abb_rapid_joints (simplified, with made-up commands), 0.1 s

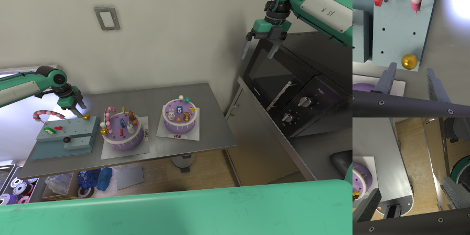R joints 104 51 -89 81 -83 103 -149, 653 -379 349, 0 1 -100, 0 -100 -1, 110. L joints 91 62 -104 90 90 -76 -59, 607 449 108, 0 1 -100, 100 7 0, 50. Torso joints 669. Base. Camera 131 -5 632, 61 -4 -79, -7 -100 0
T_ROB_R: MoveAbsJ [103.9,51.0,-88.9,81.1,-82.7,102.9,-149.0], v10, fine, tool0;
T_ROB_R: g_MoveTo 110.0;
T_ROB_L: MoveAbsJ [90.6,62.2,-104.2,89.6,90.0,-76.4,-58.5], v10, fine, tool0;
T_ROB_L: g_MoveTo 50.4;
Set_torso [668.6];
Set_base [0.0,0.0,0.0];

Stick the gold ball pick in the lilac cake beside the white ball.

T_ROB_L: MoveAbsJ [89.4,61.9,-104.3,89.4,89.5,-75.2,-58.4], v80, fine, tool0;
Set_base [0.0,-0.1,0.0];
